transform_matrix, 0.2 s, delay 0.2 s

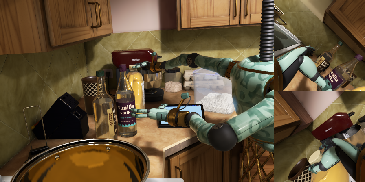R 487 -664 1197, 99 -10 -10, -10 -99 -1, 38, tips 13 4 104, 13 74 105, 5 36 62. L 455 -120 1120, 31 -95 0, -95 -31 0, 81, tips 13 31 89, 18 -110 90, 4 -110 91. Camera 514 840 1448, -2 -97 -26, -100 4 -7
right matrix: 0.100 -0.100 0.990 0.487 -0.016 -0.995 -0.099 -0.664 0.995 -0.006 -0.101 1.197; gripper: 0.038; thumb: 0.013 0.004 0.104; index: 0.013 0.074 0.105; middle: 0.005 0.036 0.062
left matrix: 0.000 -0.952 0.306 0.455 0.001 -0.306 -0.952 -0.120 1.000 0.000 0.001 1.120; gripper: 0.081; thumb: 0.013 0.031 0.089; index: 0.018 -0.110 0.090; middle: 0.004 -0.110 0.091

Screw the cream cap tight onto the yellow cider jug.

right matrix: 0.102 -0.099 0.990 0.487 -0.017 -0.995 -0.098 -0.664 0.995 -0.007 -0.103 1.196; gripper: 0.034; thumb: 0.013 0.009 0.104; index: 0.013 0.068 0.105; middle: 0.005 0.036 0.063
left matrix: 0.001 -0.952 0.306 0.455 -0.001 -0.306 -0.952 -0.121 1.000 0.001 -0.001 1.120; thumb: 0.013 0.032 0.089; index: 0.018 -0.110 0.089; middle: 0.004 -0.111 0.092
